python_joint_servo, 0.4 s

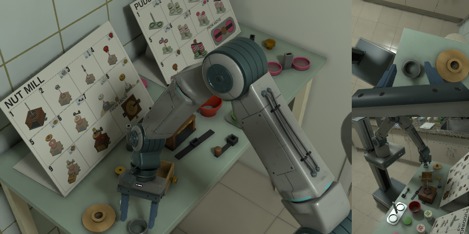R joints 0 41 12 111 28 42 46, 476 164 52, -24 41 -88, 86 50 0, 63. Torso joints 545. Camera -113 550 1095, 54 -47 -70, -67 -74 -1
arm.servo_j([0.007, 0.717, 0.203, 1.941, 0.487, 0.739, 0.801])
arm.gripper.move(0.063)
torso.move(0.545)

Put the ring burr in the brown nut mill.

arm.servo_j([0.010, 0.771, 0.207, 1.935, 0.494, 0.695, 0.776])
